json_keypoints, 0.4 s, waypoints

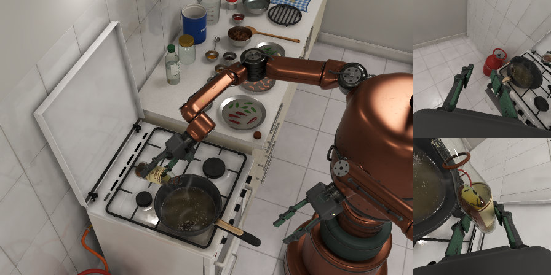R 838 -295 112, 82 10 -56, 56 1 83, 56. L 546 150 242, 77 -1 -64, -2 -100 0, 50. Camera 1040 672 1529, -25 -58 -78, -92 40 0
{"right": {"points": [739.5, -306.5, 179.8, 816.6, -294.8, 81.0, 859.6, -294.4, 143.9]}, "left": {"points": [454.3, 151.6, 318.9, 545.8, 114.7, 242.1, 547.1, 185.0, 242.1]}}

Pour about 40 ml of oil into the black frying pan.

{"right": {"points": [716.0, -313.6, 189.1, 796.0, -292.1, 95.2, 834.9, -315.2, 150.1]}, "left": {"points": [454.4, 151.6, 319.4, 545.6, 114.7, 242.2, 546.8, 185.0, 242.0]}}
